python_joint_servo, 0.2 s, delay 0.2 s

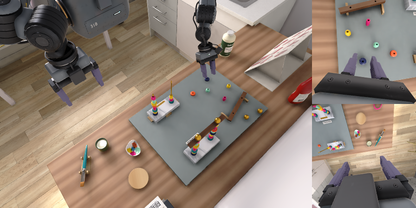R joints 148 -6 142 70 84 66 -128, 530 -313 432, 0 0 -100, 0 -100 0, 94. L joints 106 56 -123 112 -44 -16 -55, 553 268 71, 48 -14 -87, -26 -96 1, 40. Torso joints 651. Base. Camera 949 -357 894, -45 31 -84, 64 77 -6
right.servo_j([2.585, -0.111, 2.476, 1.215, 1.467, 1.156, -2.233])
right.gripper.move(0.094)
left.servo_j([1.857, 0.981, -2.144, 1.952, -0.776, -0.284, -0.961])
left.gripper.move(0.040)
torso.move(0.651)
base.move(0.000, 0.000, 0.000)

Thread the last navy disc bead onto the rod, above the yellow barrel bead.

left.servo_j([1.843, 0.978, -2.147, 1.946, -0.763, -0.293, -0.968])
